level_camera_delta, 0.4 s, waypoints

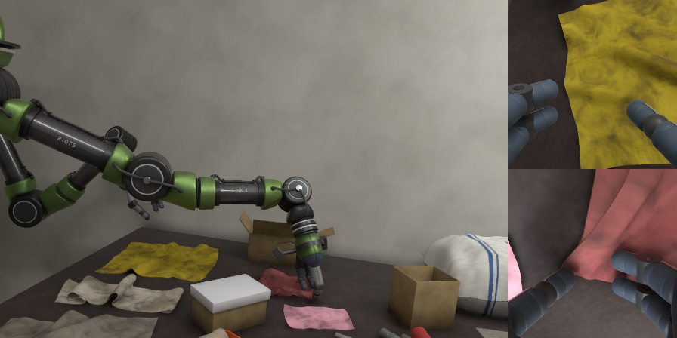R 178 424 972, 20 96 18, -27 -12 95, 28, tips 0 -23 145, 12 23 147, -12 23 147. L -276 323 1214, 62 79 -2, -24 17 -96, 54, tips 0 36 146, 12 -35 147, -12 -35 147. Camera 444, 1 14 99, 100 -8 0

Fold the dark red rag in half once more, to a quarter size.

R499502505502500501472t500524490i500479493m500479493 L500500500500500500501t500500500i500499500m500499500
